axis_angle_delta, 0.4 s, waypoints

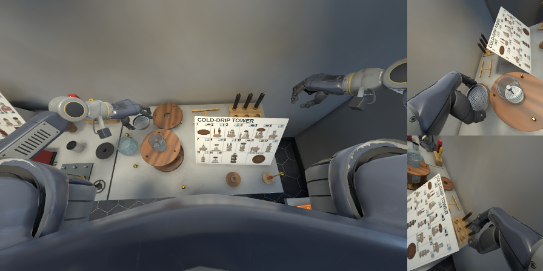R 401 -368 392, 4 3 -100, 77 63 5, 17, tips 15 31 124, 23 63 126, 6 63 125, -10 41 66, -21 39 60. L 404 246 293, 4 -3 -100, -62 78 -5, 66, tips 15 -11 125, 23 -94 128, 6 -89 126, -10 -43 56, -22 -42 51. Base. Head -3 66. Camera 92 -3 828, 41 -2 -91, -5 -100 0

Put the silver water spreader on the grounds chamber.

right position: 0.0 0.0 0.0; gripper: 1.7; thumb: 0.0 0.0 0.0; index: 0.0 0.1 0.0; middle: 0.0 0.0 0.0; ring: 0.0 0.0 0.0; little: 0.0 0.0 -0.1
left position: -5.9 -4.6 -1.0; rotation: -0.03 0.02 -1.00 22.1; gripper: 5.1; thumb: 0.0 -1.2 -0.1; index: 0.1 0.0 0.0; middle: 0.0 1.1 -0.1; ring: 0.0 0.1 0.0; little: 0.0 0.0 0.0
base: 0.0 0.0 0.0
